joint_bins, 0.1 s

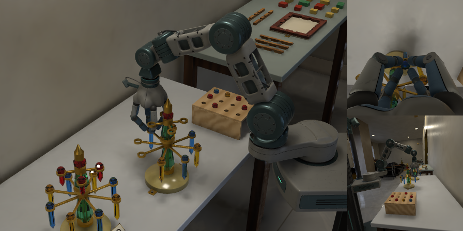R joints -17 47 25 98 0 57 138, 564 -153 162, -1 0 -100, -98 -20 1, 22, tips 0 -20 157, 21 0 157, 0 21 157, -20 0 157. Torso joints 579. Base. Camera 561 1347 1142, -4 -85 -53, -100 4 2

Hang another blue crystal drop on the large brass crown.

128 128 128 128 128 128 128 44 128 127 128 128 128 128 128 128 128 128 128 128 128 128 128 128
